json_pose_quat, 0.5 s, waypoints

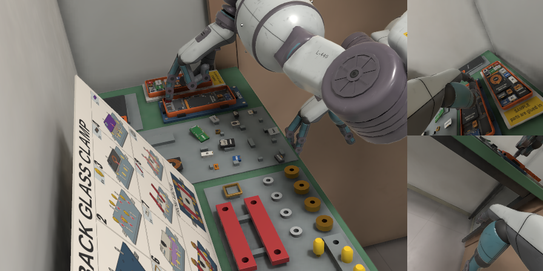R 352 -147 677, -9 -2 -100, 100 3 -9, 119, tips 21 -14 152, 30 130 154, 6 130 154. L 641 -121 878, 1 0 -100, -97 -25 -1, 0, tips 44 -96 117, 40 -137 149, 8 -50 80. Base. Camera 585 902 1407, 6 -84 -54, -99 1 -11
{"right": {"position": [0.352, -0.147, 0.677], "rotation": [0.027, -0.694, -0.718, 0.039], "gripper": 0.119, "thumb": [0.021, -0.014, 0.152], "index": [0.030, 0.130, 0.154], "middle": [0.006, 0.130, 0.154]}, "left": {"position": [0.641, -0.121, 0.878], "rotation": [0.002, -0.790, 0.613, -0.004], "gripper": 0.000, "thumb": [0.044, -0.096, 0.117], "index": [0.040, -0.137, 0.149], "middle": [0.008, -0.050, 0.080]}, "base": [0.000, 0.000, 0.000]}

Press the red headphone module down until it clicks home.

{"right": {"position": [0.351, -0.147, 0.677], "middle": [0.006, 0.130, 0.155]}, "left": {"position": [0.630, -0.117, 0.853], "rotation": [0.002, -0.778, 0.628, -0.001], "index": [0.041, -0.138, 0.149]}}
